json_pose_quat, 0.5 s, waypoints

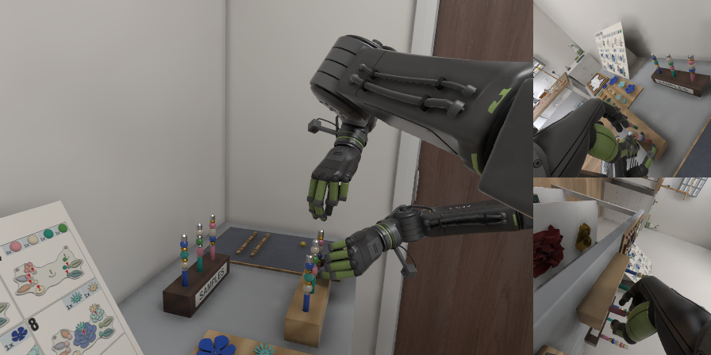R 535 216 69, 46 81 -37, -87 50 1, 16, tips 15 25 124, 15 68 126, 7 43 74, -10 40 66, -21 39 59. L 541 211 193, 0 1 -100, 64 -77 -1, 20, tips 15 -29 125, 24 -64 125, 6 -65 125, -10 -40 66, -22 -39 59. Base. Camera -65 479 404, 95 -22 -21, -22 -97 3
{"right": {"position": [0.535, 0.216, 0.069], "rotation": [0.483, -0.414, 0.718, 0.283], "gripper": 0.016, "thumb": [0.015, 0.025, 0.124], "index": [0.015, 0.068, 0.126], "middle": [0.007, 0.043, 0.074], "ring": [-0.010, 0.040, 0.066], "little": [-0.021, 0.039, 0.059]}, "left": {"position": [0.541, 0.211, 0.193], "rotation": [0.004, -0.941, -0.338, 0.000], "gripper": 0.020, "thumb": [0.015, -0.029, 0.125], "index": [0.024, -0.064, 0.125], "middle": [0.006, -0.065, 0.125], "ring": [-0.010, -0.040, 0.066], "little": [-0.022, -0.039, 0.059]}, "base": [0.000, 0.000, 0.000]}

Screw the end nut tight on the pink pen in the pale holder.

{"right": {"gripper": 0.002, "thumb": [0.015, 0.033, 0.125], "index": [0.016, 0.057, 0.126], "middle": [0.006, 0.044, 0.073], "ring": [-0.010, 0.040, 0.065]}, "left": {"position": [0.542, 0.212, 0.193], "rotation": [0.004, -0.941, -0.337, 0.000], "gripper": 0.021, "thumb": [0.015, -0.029, 0.124], "middle": [0.006, -0.065, 0.126], "ring": [-0.010, -0.041, 0.066]}}
